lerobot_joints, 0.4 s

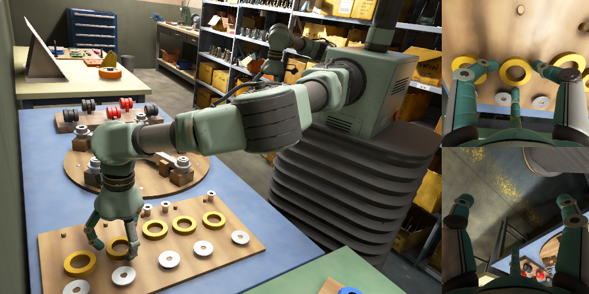R joints 90 36 -78 117 -129 126 126, 428 -144 199, 0 0 -100, 0 100 0, 142, tips 0 -82 147, 71 41 147, -71 41 147. L joints 82 104 -105 88 -110 79 -106, 218 685 32, 0 0 -100, 41 -91 0, 64, tips 0 40 146, 35 -20 147, -35 -20 147. Torso joints 352. Base. Camera -241 957 523, 57 -71 -42, -74 -66 12
{"right_j1.pos": 89.8, "right_j2.pos": 36.4, "right_j3.pos": -77.7, "right_j4.pos": 116.6, "right_j5.pos": -129.0, "right_j6.pos": 125.8, "right_j7.pos": 126.3, "right_grip.pos": 100, "right_thumb_x.pos": 0.0, "right_thumb_y.pos": -81.8, "right_thumb_z.pos": 146.7, "right_index_x.pos": 70.7, "right_index_y.pos": 40.8, "right_index_z.pos": 146.7, "right_middle_x.pos": -70.7, "right_middle_y.pos": 40.8, "right_middle_z.pos": 146.7, "left_j1.pos": 81.6, "left_j2.pos": 104.0, "left_j3.pos": -104.9, "left_j4.pos": 87.6, "left_j5.pos": -109.6, "left_j6.pos": 79.3, "left_j7.pos": -105.7, "left_grip.pos": 45, "left_thumb_x.pos": 0.0, "left_thumb_y.pos": 39.7, "left_thumb_z.pos": 146.4, "left_index_x.pos": 35.0, "left_index_y.pos": -20.0, "left_index_z.pos": 146.8, "left_middle_x.pos": -34.6, "left_middle_y.pos": -19.9, "left_middle_z.pos": 146.6, "t1.pos": 352.2, "forward.pos": 0.0, "left.pos": 0.0, "turn_left.pos": 0.0}

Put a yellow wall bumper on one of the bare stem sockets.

{"right_j1.pos": 89.8, "right_j2.pos": 36.4, "right_j3.pos": -77.7, "right_j4.pos": 116.6, "right_j5.pos": -129.0, "right_j6.pos": 125.8, "right_j7.pos": 126.3, "right_grip.pos": 100, "right_thumb_x.pos": 0.0, "right_thumb_y.pos": -81.8, "right_thumb_z.pos": 146.7, "right_index_x.pos": 70.7, "right_index_y.pos": 40.8, "right_index_z.pos": 146.8, "right_middle_x.pos": -70.7, "right_middle_y.pos": 40.8, "right_middle_z.pos": 146.8, "left_j1.pos": 81.5, "left_j2.pos": 103.7, "left_j3.pos": -105.9, "left_j4.pos": 87.2, "left_j5.pos": -108.8, "left_j6.pos": 77.9, "left_j7.pos": -105.3, "left_grip.pos": 30, "left_thumb_x.pos": 0.0, "left_thumb_y.pos": 32.7, "left_thumb_z.pos": 146.0, "left_index_x.pos": 26.0, "left_index_y.pos": -15.1, "left_index_z.pos": 145.4, "left_middle_x.pos": -26.5, "left_middle_y.pos": -15.7, "left_middle_z.pos": 145.2, "t1.pos": 352.1, "forward.pos": 0.0, "left.pos": 0.0, "turn_left.pos": 0.0}
